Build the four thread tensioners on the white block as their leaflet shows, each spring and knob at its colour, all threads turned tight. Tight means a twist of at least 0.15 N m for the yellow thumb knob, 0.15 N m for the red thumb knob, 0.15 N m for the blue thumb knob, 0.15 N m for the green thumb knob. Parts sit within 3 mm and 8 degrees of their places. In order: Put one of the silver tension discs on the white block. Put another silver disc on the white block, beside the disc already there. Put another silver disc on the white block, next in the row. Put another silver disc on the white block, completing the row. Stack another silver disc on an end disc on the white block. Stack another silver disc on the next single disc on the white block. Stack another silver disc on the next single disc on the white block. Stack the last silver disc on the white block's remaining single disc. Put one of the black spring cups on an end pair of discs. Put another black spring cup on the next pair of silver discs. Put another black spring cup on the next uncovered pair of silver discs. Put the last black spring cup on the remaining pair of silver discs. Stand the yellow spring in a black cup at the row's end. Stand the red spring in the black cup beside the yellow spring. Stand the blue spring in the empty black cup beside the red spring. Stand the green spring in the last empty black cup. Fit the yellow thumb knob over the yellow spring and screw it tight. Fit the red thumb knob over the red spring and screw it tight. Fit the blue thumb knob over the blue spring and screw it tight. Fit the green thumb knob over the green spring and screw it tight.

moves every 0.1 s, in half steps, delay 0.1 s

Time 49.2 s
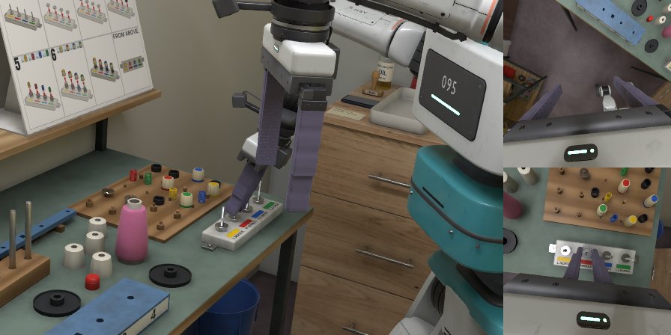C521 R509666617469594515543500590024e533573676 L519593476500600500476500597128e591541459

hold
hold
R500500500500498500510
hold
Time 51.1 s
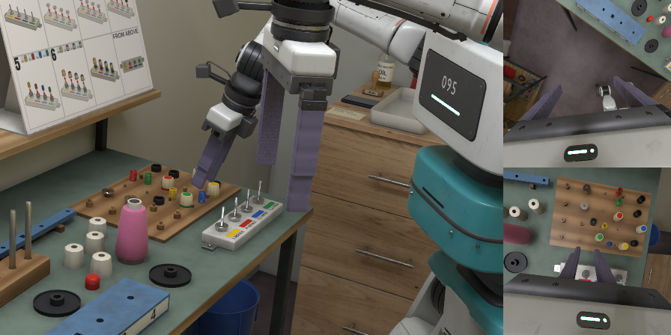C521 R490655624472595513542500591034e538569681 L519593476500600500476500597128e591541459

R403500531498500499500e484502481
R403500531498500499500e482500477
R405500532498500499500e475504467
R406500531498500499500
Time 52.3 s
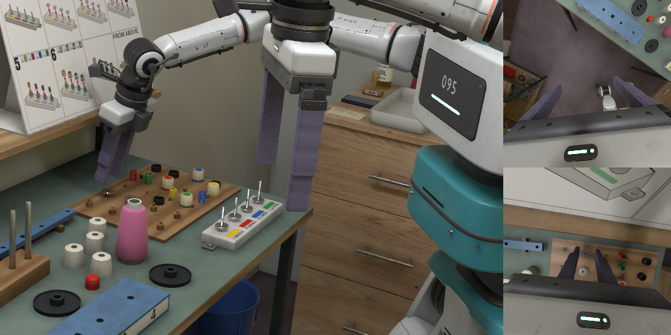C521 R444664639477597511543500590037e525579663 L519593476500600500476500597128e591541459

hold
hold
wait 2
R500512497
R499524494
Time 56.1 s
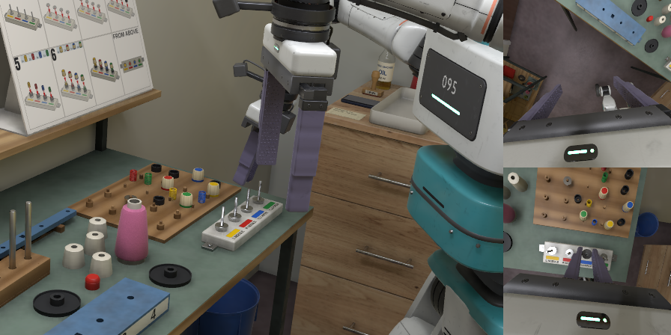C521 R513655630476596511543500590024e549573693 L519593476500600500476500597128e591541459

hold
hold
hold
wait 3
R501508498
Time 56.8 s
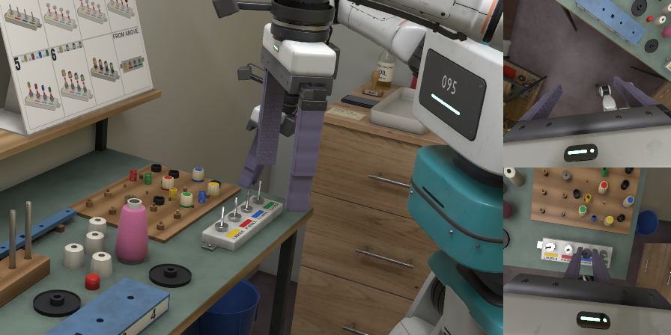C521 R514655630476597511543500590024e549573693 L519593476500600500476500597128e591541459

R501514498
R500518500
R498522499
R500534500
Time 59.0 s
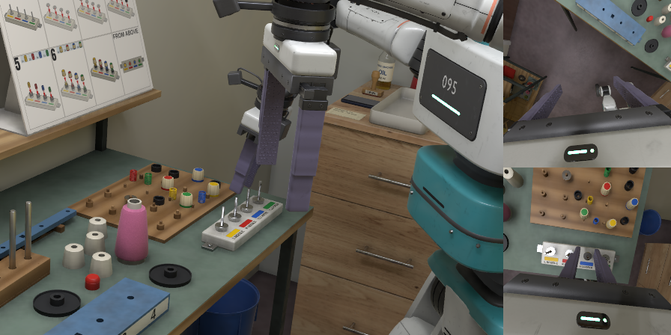C521 R509657630479597510543500590034e548575692 L519593476500600500476500597128e591541459

R400500504494500488500
R400502504494500488503e463490463
R400500504494500491500e457494454
R400500504496500492500e454498447
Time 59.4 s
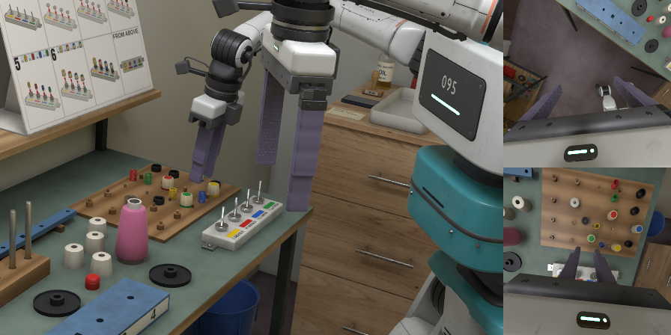C521 R486655631489599505543500590034e538573683 L519593476500600500476500597128e591541459

R400502504495500489500
R403504504495500489500
R415522505496500492500
R430540504496500495500
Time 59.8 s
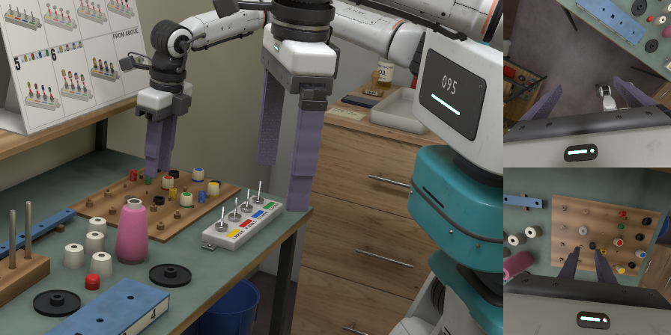C521 R467656631497600502543500590037e530574672 L519593476500600500476500597128e591541459

R459546502
R485542504
R498526503
hold
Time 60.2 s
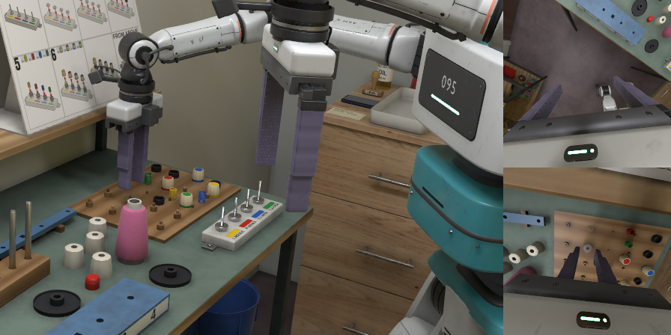C521 R457664632500600500543500590037e524581662 L519593476500600500476500597128e591541459

R500502500500500500500
hold
R500500500
hold
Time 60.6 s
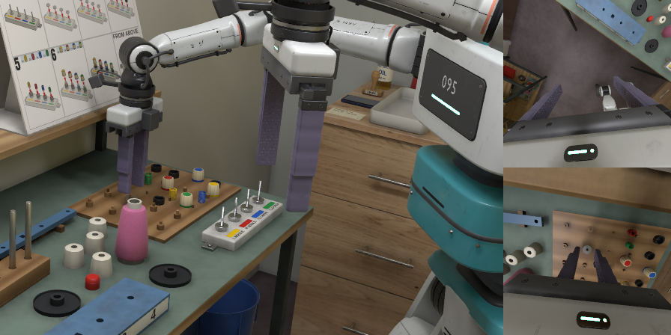C521 R457665632500600500543500590037e524581662 L519593476500600500476500597128e591541459

hold
R500512500
R500524500
R502528501
R502522501
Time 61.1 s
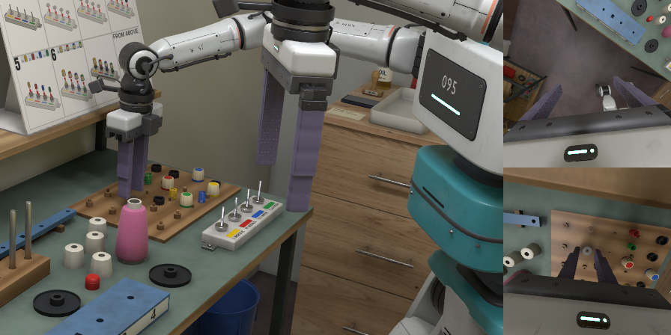C521 R457669632500600500543500590037e524583661 L519593476500600500476500597128e591541459

R500512500
hold
R500500500
R500500500500500500463
hold
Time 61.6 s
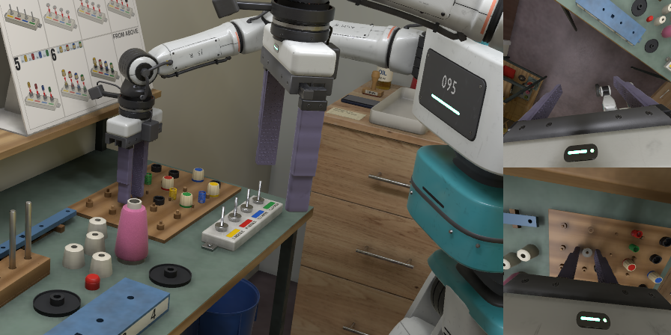C521 R457671632500600500543500590037e524584661 L519593476500600500476500597128e591541459

hold
hold
hold
hold
R500476500
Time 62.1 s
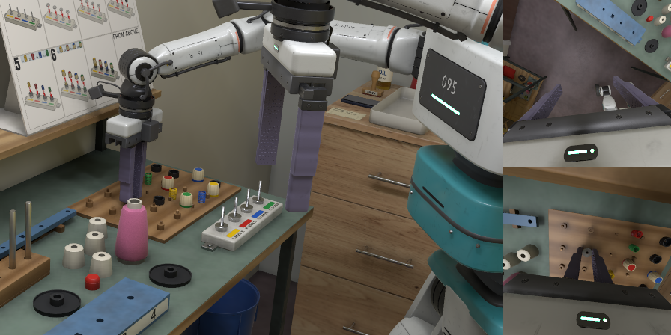C521 R457671632500600500543500590024e524584661 L519593476500600500476500597128e591541459

R502448501
R510426503
R526422504
R559446508e535458557
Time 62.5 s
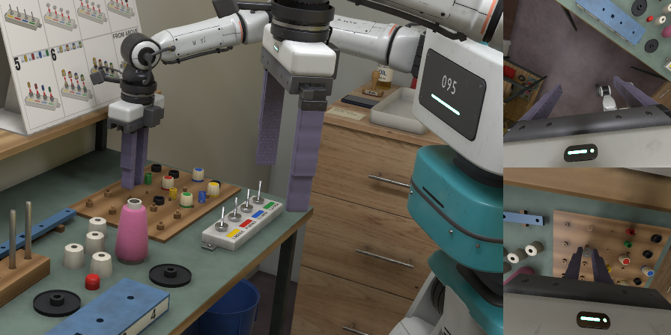C521 R459659632500600500543500590024e527577666 L519593476500600500476500597128e591541459

R589478513
R604496516
R606500518
R607502516
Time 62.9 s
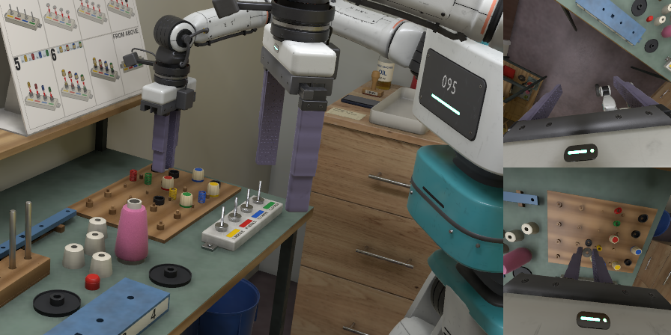C521 R478654635499600500543501590024e538573683 L519593476500600500476500597128e591541459

R607502516
R607502516
R606500518
R604500516
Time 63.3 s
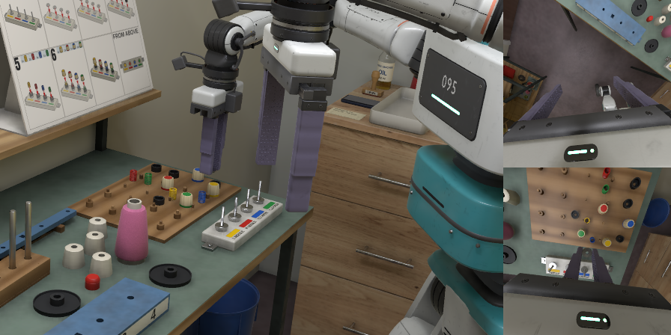C521 R498654638499600500543501590024e549576693 L519593476500600500476500597128e591541459

R598502515
R575508512
R547512510
R522510504
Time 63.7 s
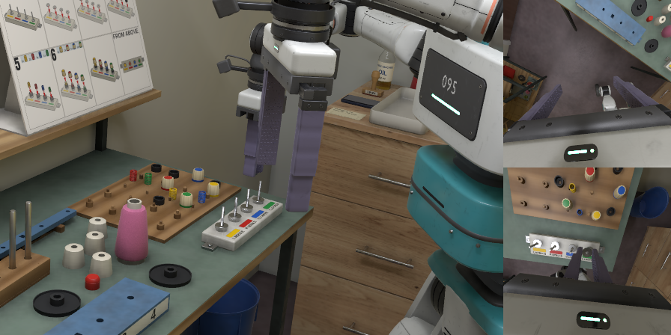C521 R518654641499600499543501590024e563580702 L519593476500600500476500597128e591541459

R507504500
hold
hold
hold
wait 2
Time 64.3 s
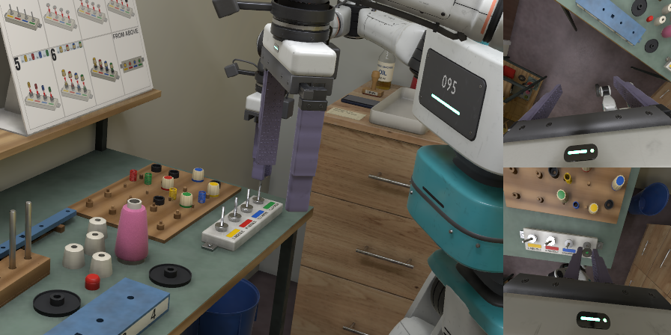C521 R521656642500600500543500590024e564581703 L519593476500600500476500597128e591541459

R500508500
R500516500
R500520500
R500522500
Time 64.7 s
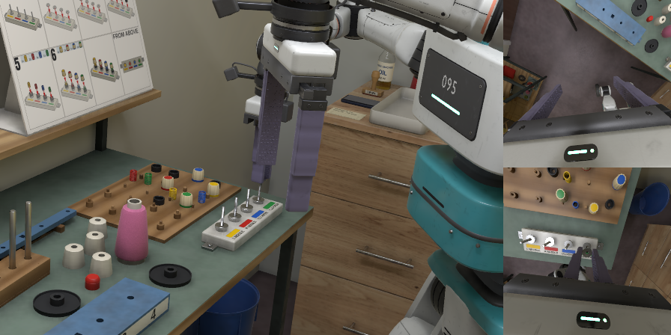C521 R521658642500600500543500590024e564581703 L519593476500600500476500597128e591541459

R500530500
R500540500
R500540500e492500494
R500530500e494498495
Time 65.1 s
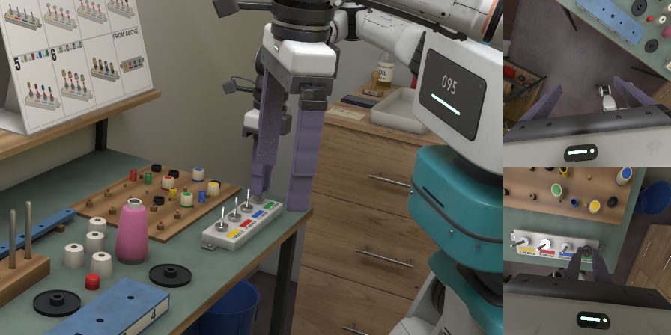C521 R521666642501600500543500590024e562582702 L519593476500600500476500597128e591541459

R497514500e498500499
R500504500
hold
R500500500
R500500500500500500510
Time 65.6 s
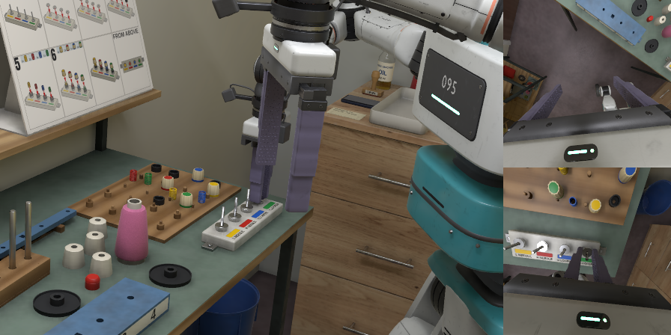C521 R521668642500600500543500590024e562582702 L519593476500600500476500597128e591541459

hold
hold
hold
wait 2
R500476500
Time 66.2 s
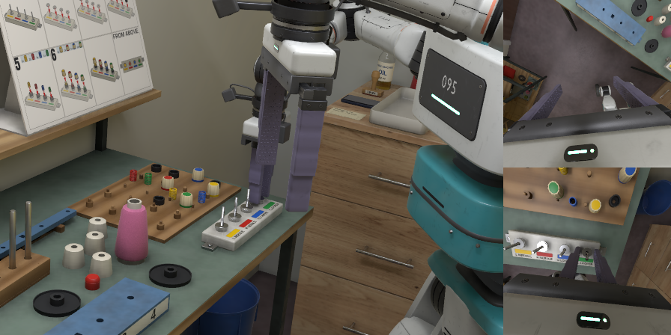C521 R521668642500600500543500590034e562582702 L519593476500600500476500597128e591541459

R496452499500502500500
R472442497500516500500
R445448494500534500500
R418468490501548498500e445468467
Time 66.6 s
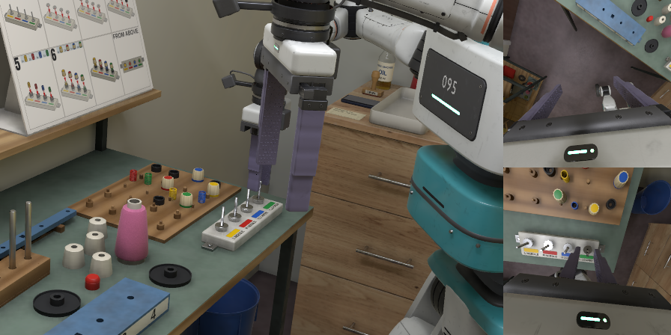C521 R518660641500600499547501588034e562581702 L519593476500600500476500597128e591541459

R402490488501558498500
R395498488502562501500
R398500488500564503500
R395500488499564502500
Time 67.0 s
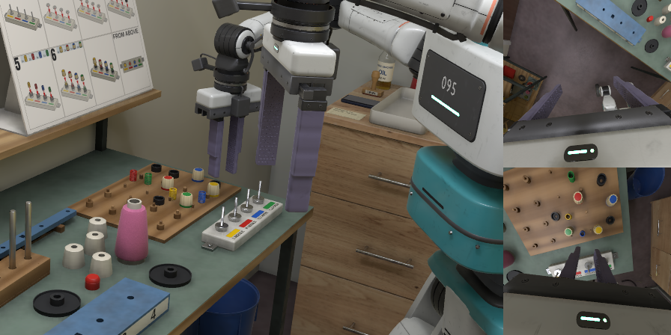C521 R499656639501600500579499562034e549575693 L519593476500600500476500597128e591541460

R398506488499562502500
R407522489500554503500
R424538492500544503500e452506443
R454546496500528503500e470512463
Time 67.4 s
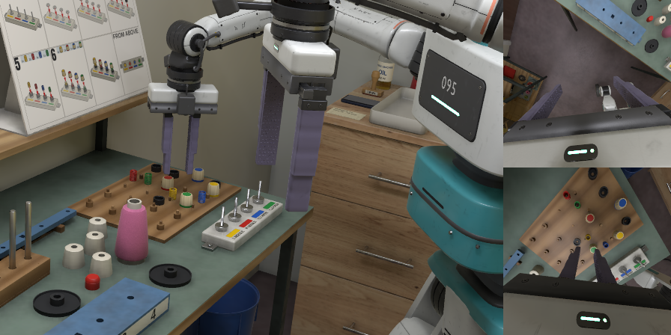C521 R477657636501600500598499521034e536575680 L519593476500600500476500597128e591541460

R483544500
R499530502
hold
R500500500500500500500
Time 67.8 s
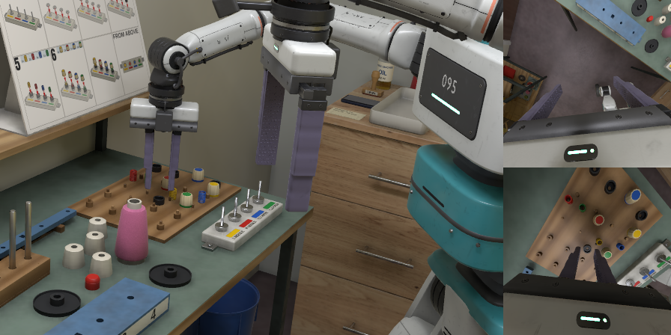C521 R471665636500600500600500508034e532577675 L519593476500600500476500597128e591541459

hold
hold
hold
hold
R502516501
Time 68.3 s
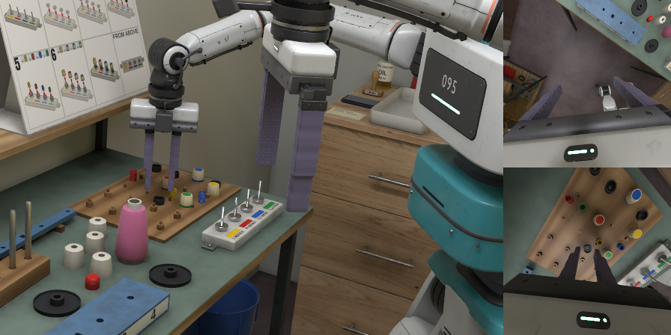C521 R471665636500600500600500508034e532577675 L519593476500600500476500597128e591541459

R503530500
R503534500
R500528500
R500518500
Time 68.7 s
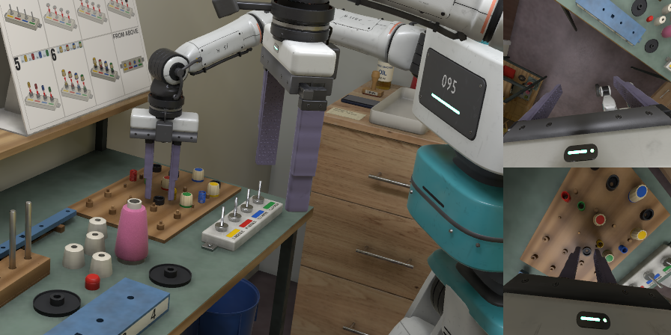C521 R471671636500600500600500508034e531579674 L519593476500600500476500597128e591541459

hold
hold
R500500500500500500466
hold
hold
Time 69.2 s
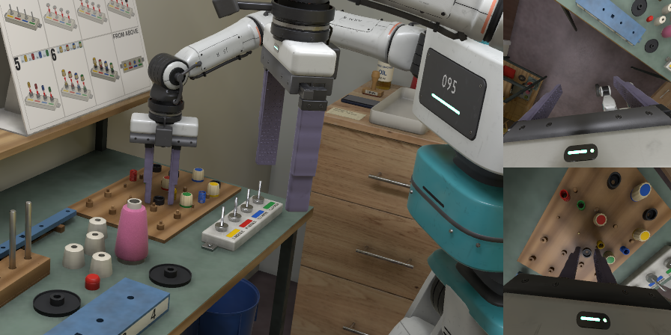C521 R471673636500600500600500508034e531580674 L519593476500600500476500597128e591541459

hold
hold
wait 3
R500476500
R500452500
